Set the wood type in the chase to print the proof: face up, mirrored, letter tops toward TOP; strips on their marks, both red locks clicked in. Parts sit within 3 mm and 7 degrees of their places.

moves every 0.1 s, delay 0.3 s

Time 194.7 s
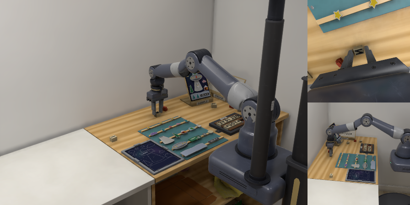C523 R506707699500600500425500434037e551617635

hold
hold
R500499499500500500483
hold
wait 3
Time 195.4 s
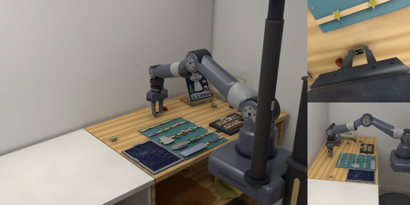C523 R506707699500600500425500434034e551617635

hold
R501490500
R503479499500501500500
R513468497499505500500
R526464493498511499500
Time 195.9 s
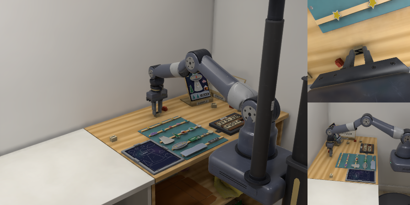C523 R506707699500600500425500434028e551617635

R542474490498518498500
R553489486498522497500
R559498485497525496500
R560499485498526496500
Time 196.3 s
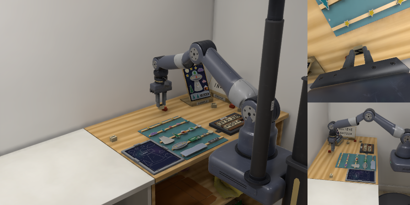C523 R513694697500600499418500443028e555606633

R558499486498525496500
R558499485498524496500
R559499485498525496500
R559499485499525495500
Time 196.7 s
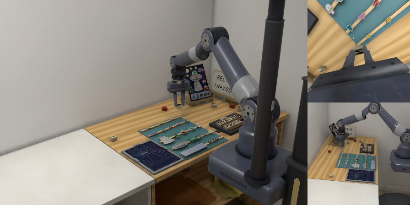C523 R538693691504600495403503477028e567592630

R559499485499525495500
R557499486499524495500
R559499486499524494500
R558499486500524494500
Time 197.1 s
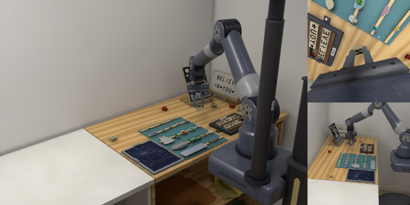C523 R563693684507599491401509514028e579583628

R557499485500524494500
R558499485500525494500
R554502486500523494500
R549505487500520494500
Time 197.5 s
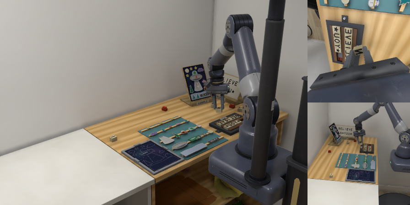C523 R588693678511599487414516549028e590578626

R532510490500513496500
R517514493500506498500
R506510497
hold
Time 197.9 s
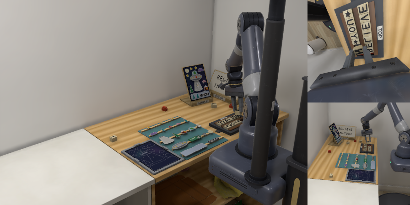C523 R610695672514598483436522573028e601576625

hold
hold
hold
R500505499
R500510499499500501500
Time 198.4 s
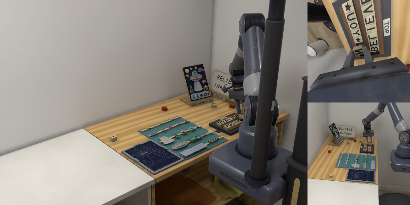C523 R613698671514597482438523575028e603577626

R500510500
R499507500
R498504501
R498501501
R499500501501500501500
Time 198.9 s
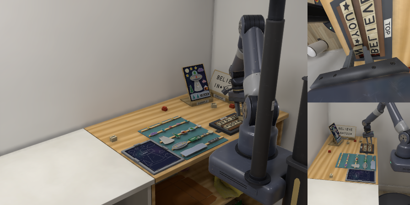C523 R613702671513597481438523575028e603579629

R500500500503500503500
R501502499507500506500
R500503498510500508500
R500504497511501509500
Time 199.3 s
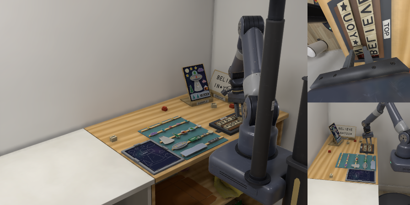C523 R612703672513597482437522575028e603580629

R499505497509500507500
R499506497505500504500
R499505498
R500503499
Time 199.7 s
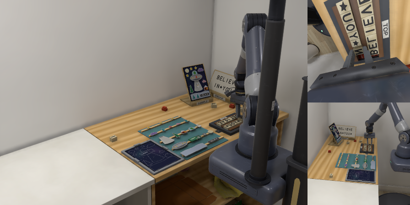C523 R612704671502600494436506577028e607577626

hold
hold
R500500499
R500499499
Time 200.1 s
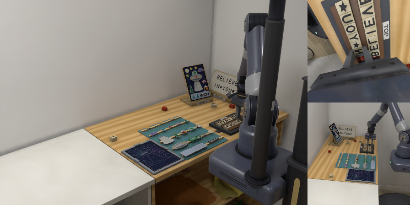C523 R612706670499600499436500577028e608577626

hold
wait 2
R500499500500500500510
R500499500500500500509
hold
